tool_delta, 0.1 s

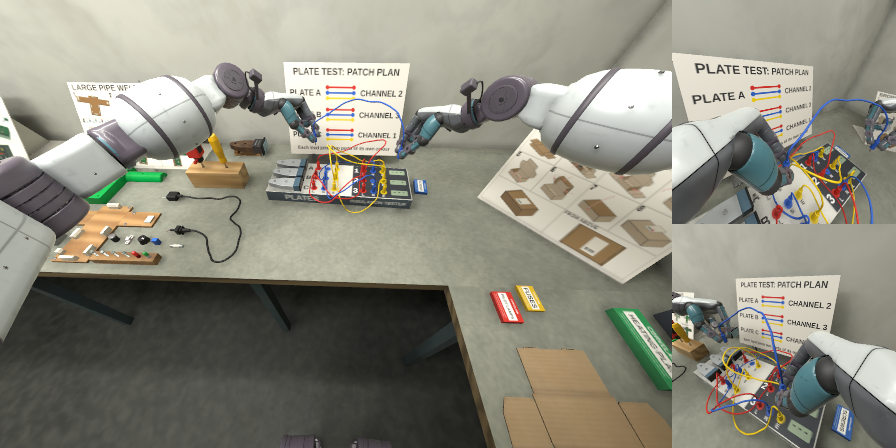R 192 366 569, -57 81 -13, -16 5 99, 0, tips 21 46 153, 24 73 154, 9 55 79. L -73 369 663, 61 74 -27, -43 3 -90, 0, tips 22 -44 153, 25 -70 155, 9 -56 79. Base. Camera 1352, 0 78 63, 100 0 0

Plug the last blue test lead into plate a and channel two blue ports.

R483536521499500500500t503515495i503485494m500499500 L486490523501499500501t503484495i503515494m500501501 B500500500
